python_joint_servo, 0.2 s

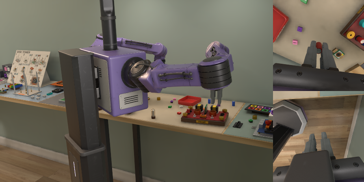R joints 130 77 58 128 -44 -110 48, 391 -291 183, 0 0 -100, 59 -81 0, 16. L joints 113 59 61 103 -53 -94 120, 505 293 119, 0 0 -100, -79 62 0, 14. Torso joints 723. Base. Camera -508 -1185 600, 48 83 -28, 86 -51 -5
right.servo_j([2.272, 1.347, 1.006, 2.240, -0.761, -1.920, 0.841])
right.gripper.move(0.016)
left.servo_j([1.964, 1.027, 1.061, 1.792, -0.921, -1.637, 2.092])
left.gripper.move(0.014)
torso.move(0.723)
base.move(0.000, 0.000, 0.000)

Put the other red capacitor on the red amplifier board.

right.servo_j([2.271, 1.351, 1.006, 2.240, -0.762, -1.921, 0.838])
left.servo_j([1.965, 1.025, 1.061, 1.793, -0.921, -1.638, 2.095])
left.gripper.move(0.000)
base.move(0.000, 0.000, -0.023)
